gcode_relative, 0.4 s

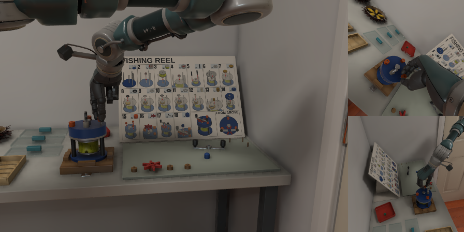R 488 -251 139, -1 1 -100, 97 26 0, 8, tips 15 36 124, 24 58 125, 6 58 125, -10 42 57, -22 41 52. Base. Camera -369 -321 361, 96 -14 -26, -14 -99 1

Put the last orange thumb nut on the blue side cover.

G91 G1 X-0.4 Y-1.7 Z-0.8 A0.0 B0.0 C0.0 S0.0
